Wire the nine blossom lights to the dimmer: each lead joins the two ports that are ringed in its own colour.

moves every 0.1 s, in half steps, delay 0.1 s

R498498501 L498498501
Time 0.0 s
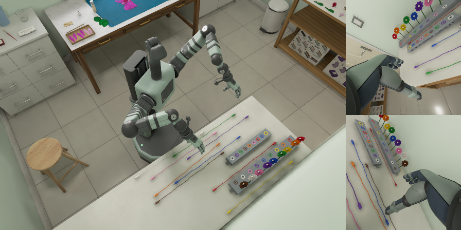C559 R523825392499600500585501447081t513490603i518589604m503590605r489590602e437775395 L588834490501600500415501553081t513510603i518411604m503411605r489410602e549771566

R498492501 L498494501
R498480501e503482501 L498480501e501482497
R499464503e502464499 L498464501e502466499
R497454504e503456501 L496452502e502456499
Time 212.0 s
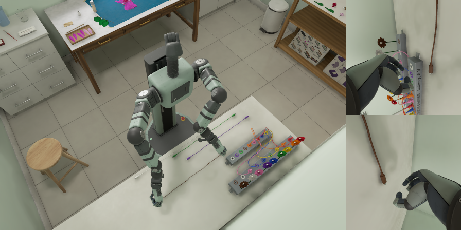C559 R459882324447576462559500419013t514522591i514557592m505536562r492534555e442784390 L571872404562576520469500595012t514478591i514443592m506464562r491466555e556786453

hold
hold
hold
hold
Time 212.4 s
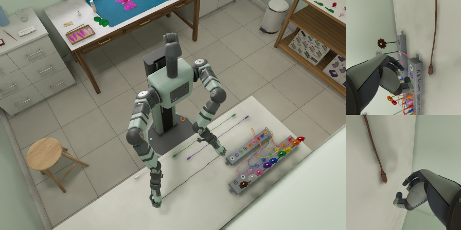C559 R458882324447576462559500419013t514522591i514557592m505536562r492534555e442784390 L571872403562576520469500595012t514478591i514443592m506464562r491466555e556786452

R510512511 L499512503
R524528519 L499526503
R531536525 L501534502
R533536525 L501538502499498498500
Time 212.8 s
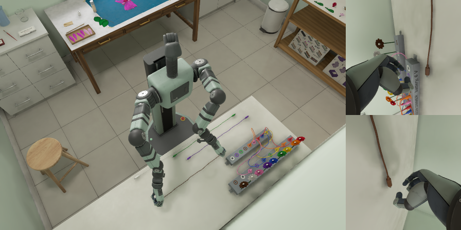C559 R462887327447576462559500419013t514522591i514557592m505536562r492534555e445786389 L571876403562576520469500595012t514478591i514443592m506464562r491466555e555788452

R524532519 L501540502
R511524512 L501538502
R504516507 L499538503502500499500
R500510504 L499538503
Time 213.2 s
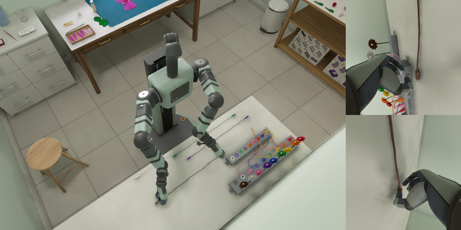C559 R466893330447576462559500419013t514522591i514557592m505536562r492534555e450792387 L571885403562575521468500595012t514478591i514443592m506464562r491466555e553796450

R501504502 L499532503
R501500502 L499524503
Rt500501500 L501518502
L502514504
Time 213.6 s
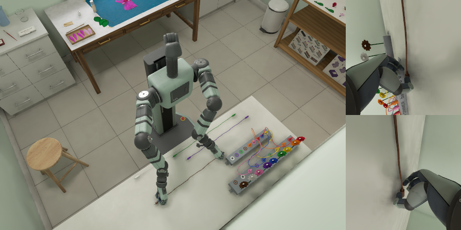C559 R466895330447576462559500419013t514522591i514557592m505536562r492534555e451793387 L571892403562575521468500595012t514478591i514443592m506464562r491466555e552802449

Rt501501499
L499502503
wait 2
Rt500503500i500497500 Lt501496500i501504500
Rt500504500i501495500 Lt501495500i501505500
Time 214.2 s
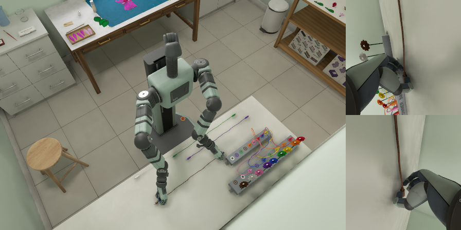C559 R466895330447576462559500419011t514523590i514557592m505536562r492534555e451793387 L571893403563575521468500595012t514478591i514443592m506464562r491466555e551803449

hold
Ri501495500 Li500505500
Rt500502500i500495500 Li500505500
Ri500495500 Lt500499500i500505500
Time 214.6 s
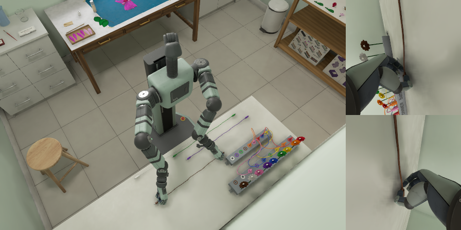C559 R466895330447576462559500419005t515527590i515551592m505536562r492534555e451793387 L571893403563575521468500595004t514473590i515449591m506464562r491466555e551803449

Rt500502500i500495500 L500502504t500498500i500505500
Rt500502500i501495500 Lt500497500i500505500
Rt500503500i501495500 Lt500496500i500505500
Rt500504501 Lt500501500i500501500
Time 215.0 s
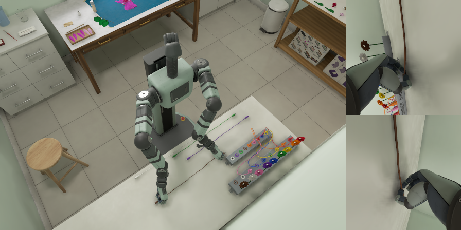C559 R466895330447576462559500419000t515529590i516546592m505536562r492534555e451793387 L571893403563575521468500595000t514471591i515453591m506464562r491466555e551803449

Rt500500499i500499500 Lt500499499i500501499
Rt500503498i500496498m500500499r500500499 Lt501497498i501503498m500500498r500500498
Rt501506497i501493496m500500497r500500497 Lt501493497i501506497m500500497
Rt501507497 Lt501494498r500500497
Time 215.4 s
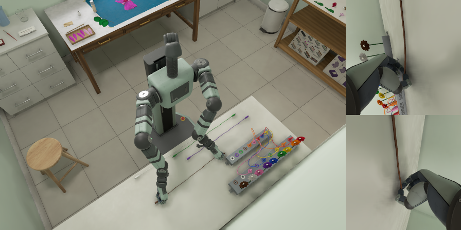C559 R466895330447576462559500419000t514529590i516545592m505536562r492534555e451793387 L571893403563575521468500595000t515470590i516454591m506464561r491466554e551803449

Rm500500497r500500498 Lm500500497
Rm500500497r500500498 Lr500500498
Rr500500498 Li501506497m500500497r500500498
Rm500500497r500500498 Lr500500498
hold
Rm500500497r500500498 Lm500500498r500499498
R499494503 L499496503
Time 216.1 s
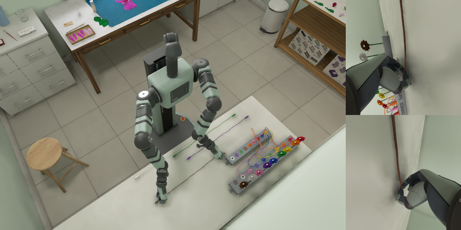C559 R466894330447576462559500419000t515529590i516545592m506536556r492534550e451793387 L571893403563575521468500595000t515470590i516454591m506464556r491466550e551803449

R502484504501500497500 L496486502498498501500
R505462506503502492500m500501499r500501498 L495466498493496504500t501495498i501505498m500499498r500499498
R510436511506502486500t501504499i501496498r500501499 L491440496487492509500t500497499i500504499m500499499r500499499
R514420513510502479500m500501501r500501500e447444519 L489426497481490515500i500503499m500499500r500499500
